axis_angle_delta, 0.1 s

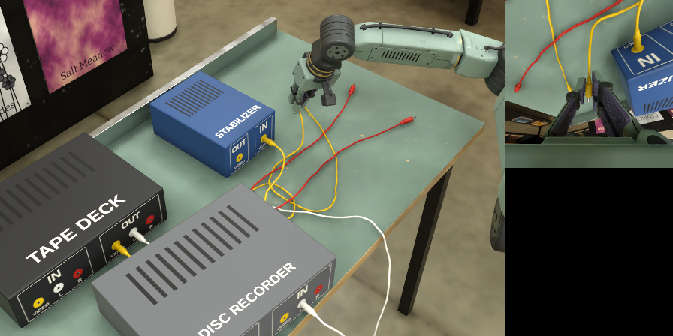R 753 -261 97, 37 -19 -91, 66 74 12, 10. Base. Camera 322 845 1038, 32 -64 -70, -90 -44 -1

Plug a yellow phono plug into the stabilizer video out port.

position: -2.5 4.1 -0.1; rotation: -0.39 -0.35 0.85 7.0; gripper: 0.0
base: 0.0 0.0 0.0
